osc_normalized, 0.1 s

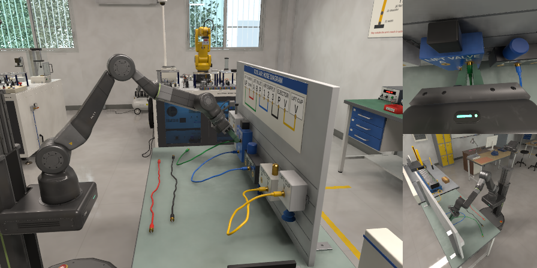R 809 103 159, 64 1 -77, 1 -100 0, 12. Base. Camera 542 -1084 570, 9 95 -31, 100 -9 0

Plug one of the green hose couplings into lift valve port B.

[0.000, 0.000, 0.000, 0.000, 0.000, 0.000, 0.49, 0.000, 0.000, 0.000]
